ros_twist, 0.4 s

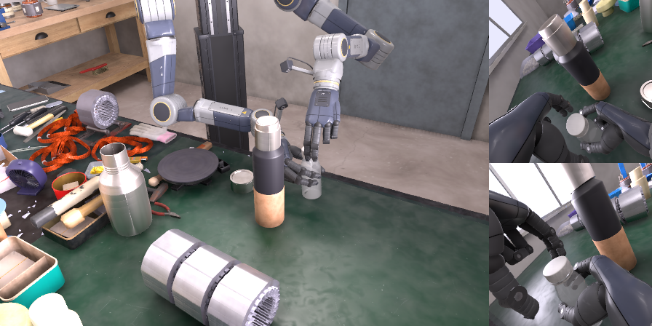R 557 109 69, 62 71 -33, 77 -64 6, 28, tips 16 25 124, 24 65 124, 6 70 125, -10 44 56, -22 42 50. L 538 106 140, 0 0 -100, -87 50 0, 76, tips 15 -1 125, 24 -92 125, 7 -92 125, -10 -40 66, -21 -39 60. Camera 1317 -234 646, -82 17 -55, 24 97 -5

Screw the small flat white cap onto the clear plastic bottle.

right_twist: {linear: {x: 0.000, y: 0.000, z: 0.000}, angular: {x: 0.00, y: 0.00, z: 0.00}}
right_gripper: {position: 0.013}
right_thumb: {thumb_x: 0.000, thumb_y: 0.000, thumb_z: 0.000}
right_index: {index_x: 0.000, index_y: 0.000, index_z: 0.000}
right_middle: {middle_x: 0.000, middle_y: 0.000, middle_z: 0.000}
right_ring: {ring_x: 0.000, ring_y: 0.000, ring_z: 0.000}
right_little: {little_x: 0.000, little_y: 0.000, little_z: 0.000}
left_twist: {linear: {x: 0.005, y: -0.025, z: -0.003}, angular: {x: 0.11, y: -0.13, z: -0.02}}
left_gripper: {position: 0.061}
left_thumb: {thumb_x: 0.000, thumb_y: -0.026, thumb_z: 0.000}
left_index: {index_x: 0.001, index_y: 0.016, index_z: -0.001}
left_middle: {middle_x: 0.000, middle_y: 0.012, middle_z: 0.000}
left_ring: {ring_x: 0.000, ring_y: 0.000, ring_z: 0.000}
left_little: {little_x: 0.000, little_y: 0.000, little_z: 0.000}
